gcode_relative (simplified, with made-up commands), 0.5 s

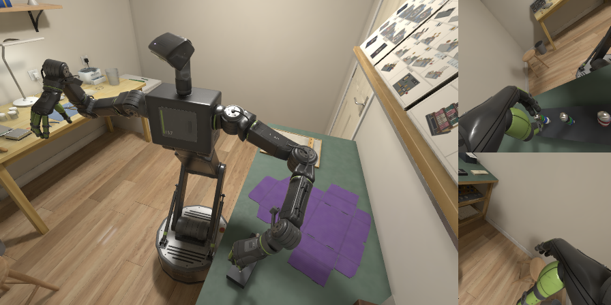R 255 -439 342, 0 0 -100, 100 0 0, 96, tips 15 -12 123, 21 106 124, 4 106 125, -13 107 122, -28 104 102. L 456 366 93, 0 1 -100, -16 99 2, 15, tips 16 -32 124, 24 -62 125, 6 -62 125, -10 -43 56, -22 -41 51. Base. Camera 850 362 835, -79 -15 -60, -23 97 6

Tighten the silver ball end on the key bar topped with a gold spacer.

T1 G91 G1 X-0.4 Y-0.4 Z-0.1
T2 G91 G1 X0.0 Y-0.4 Z0.2 A-0.1 B-0.5 C42.4 S17.3
T2 M100 (thumb) 0.0 1.6 0.1
T2 M100 (middle) 0.0 -0.9 0.0
T2 M100 (ring) 0.1 2.6 8.5
T2 M100 (little) 0.1 0.9 5.0
